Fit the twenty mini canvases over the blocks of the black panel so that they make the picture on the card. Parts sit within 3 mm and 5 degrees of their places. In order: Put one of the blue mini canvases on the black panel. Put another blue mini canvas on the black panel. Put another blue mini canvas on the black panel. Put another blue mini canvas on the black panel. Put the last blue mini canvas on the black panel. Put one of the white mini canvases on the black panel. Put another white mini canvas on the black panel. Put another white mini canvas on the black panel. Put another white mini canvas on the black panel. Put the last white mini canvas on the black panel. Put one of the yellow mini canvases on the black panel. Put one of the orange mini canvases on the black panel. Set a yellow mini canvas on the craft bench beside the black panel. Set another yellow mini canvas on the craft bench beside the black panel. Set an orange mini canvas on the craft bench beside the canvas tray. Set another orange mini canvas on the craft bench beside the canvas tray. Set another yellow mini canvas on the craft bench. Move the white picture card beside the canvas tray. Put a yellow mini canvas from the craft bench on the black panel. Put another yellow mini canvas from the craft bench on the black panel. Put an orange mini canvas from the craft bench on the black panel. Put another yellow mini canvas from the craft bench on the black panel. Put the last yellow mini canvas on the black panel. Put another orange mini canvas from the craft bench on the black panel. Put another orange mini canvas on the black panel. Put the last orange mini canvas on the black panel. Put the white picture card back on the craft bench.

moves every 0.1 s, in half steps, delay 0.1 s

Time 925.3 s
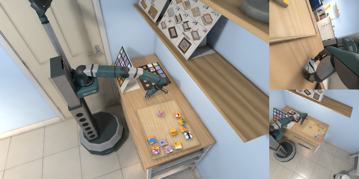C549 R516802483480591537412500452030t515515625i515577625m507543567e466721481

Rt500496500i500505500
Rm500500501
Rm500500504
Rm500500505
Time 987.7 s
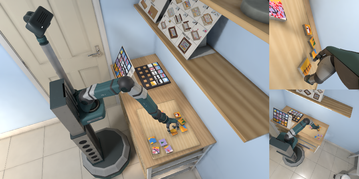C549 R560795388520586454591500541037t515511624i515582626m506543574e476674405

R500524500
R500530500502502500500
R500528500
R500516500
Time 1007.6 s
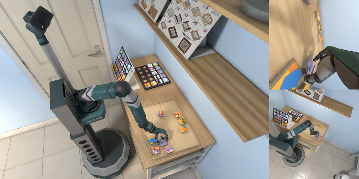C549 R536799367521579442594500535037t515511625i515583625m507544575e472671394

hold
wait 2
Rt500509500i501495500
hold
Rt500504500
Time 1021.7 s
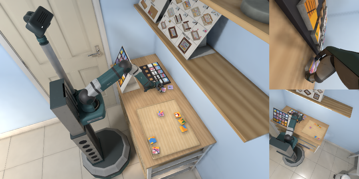C549 R551802500567572480528500596030t515516624i515577625m507545567e471686459

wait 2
R500500500500500500500t500503500i500497500
Rt501500500i501500500
Rt500498500i500502500
Rt500496500i500504500
Rt500496500i500504500
hold
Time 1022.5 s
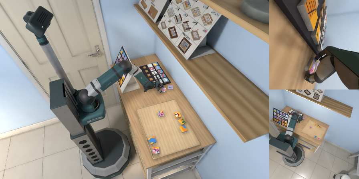C549 R551802501567572481528500596034t515513624i515580625m507545567e471687459

Ri500502500m500499504
Rm500499505
R500490500m500500505
R500470500m500500504
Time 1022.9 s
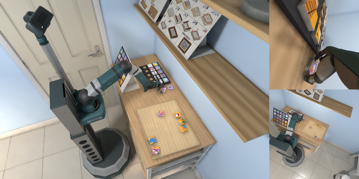C549 R551802501567572481528500596037t515511624i515582625m507544570e471687459

R500452498
R501440494
R508448475502506502500m500500501
R517470445501514506500
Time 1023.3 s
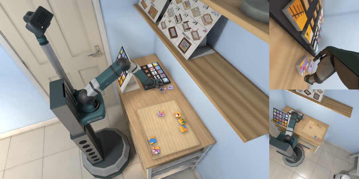C549 R551792500567572480528500596037t515511624i515582625m507544573e469680457

R526490412503520510500
R535498385505528513500
R538498369507532513500
R541498363507534513500
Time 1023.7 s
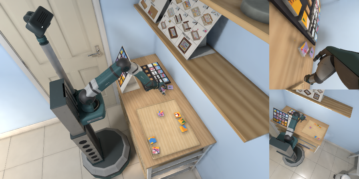C549 R556790481558577473544500590037t515511624i515582625m507544574e470675449

R541498361507534513500
R541498361509536513500
R541496361509536511500
R541496359509536511500
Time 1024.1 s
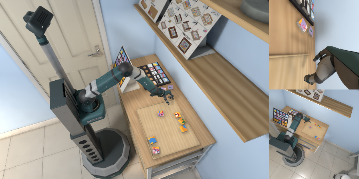C549 R564790453542584465564500576037t515511624i515582625m507544574e474673437

R541498359509536511500
R541498359511538509500
R541498359511538507500
R539500359511538507500
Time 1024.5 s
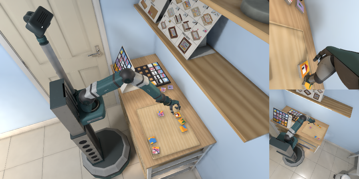C549 R572790425526589463582500557037t515511624i515582625m507544574e478675424

R537504365511536507500
R534510375512532505500
R527516402508524503500
R516520439506516501500
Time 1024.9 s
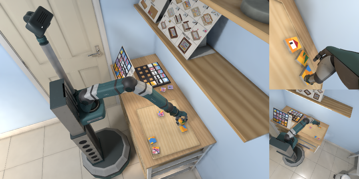C549 R579792399513593466593500535037t515511624i515582625m507544574e481681411

R507518471502508500500
R501510490
hold
hold
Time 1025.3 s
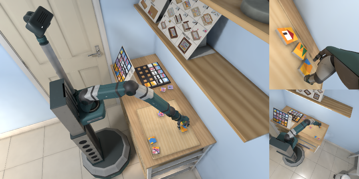C549 R580795394511594467595500531037t515511624i515582625m507544574e482686407

R500500500
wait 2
R500512500
R500524500
R502530500
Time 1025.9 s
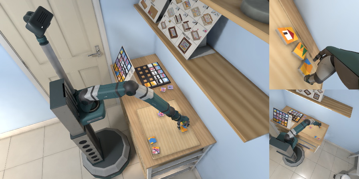C549 R580795394511594466595500531037t515511624i515582625m507544574e482687407

R502528500
R500516500
hold
R500500500
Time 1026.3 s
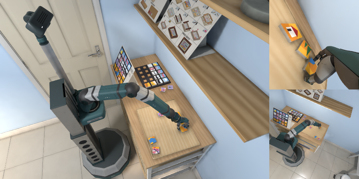C549 R580801394511594466595500531037t515511624i515582625m507544574e484691407

hold
Rt500505500i500495500
hold
Rt500505500i500495500
Rt500504500i500495500
